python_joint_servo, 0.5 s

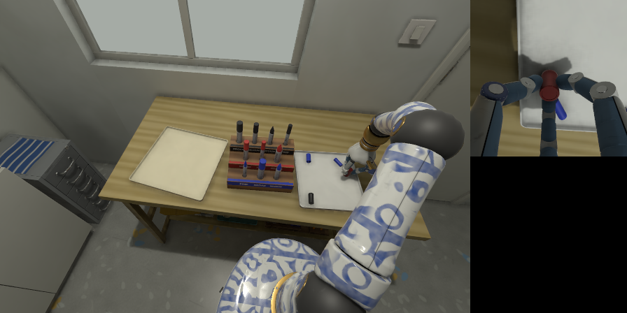R joints 29 51 5 81 -5 49 -91, 557 -232 38, 0 1 -100, 35 94 1, 18, tips 0 -17 146, 16 9 146, -14 8 147. Torso joints 534. Base. Camera 14 161 751, 61 8 -79, 13 -99 0
arm.servo_j([0.499, 0.892, 0.093, 1.410, -0.087, 0.849, -1.594])
arm.gripper.move(0.018)
arm.move_thumb(0.000, -0.017, 0.146)
arm.move_index(0.016, 0.009, 0.146)
arm.move_middle(-0.014, 0.008, 0.147)
torso.move(0.534)
base.move(0.000, 0.000, 0.000)

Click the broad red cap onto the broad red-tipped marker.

arm.servo_j([0.482, 0.772, 0.103, 1.440, -0.081, 0.939, -1.572])
arm.gripper.move(0.003)
arm.move_thumb(0.000, -0.007, 0.142)
arm.move_index(0.005, 0.002, 0.140)
arm.move_middle(-0.002, 0.001, 0.140)
